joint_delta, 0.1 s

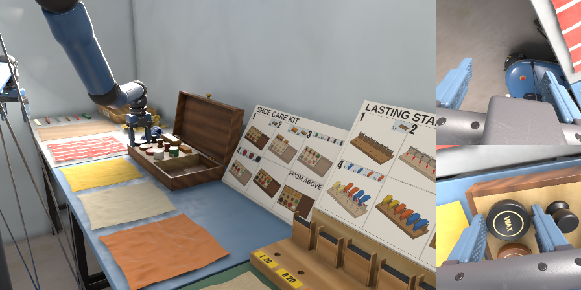R joints -5 32 56 0 -87 140, 615 -168 62, 0 0 -100, 71 -70 0, 60. L joints 16 19 96 0 -114 -16, 519 339 167, 0 0 -100, 0 -100 0, 94. Torso joints 722. Base. Camera -808 -805 548, 93 20 -31, 21 -98 0

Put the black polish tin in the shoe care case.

R498497524495480507500 B500500500
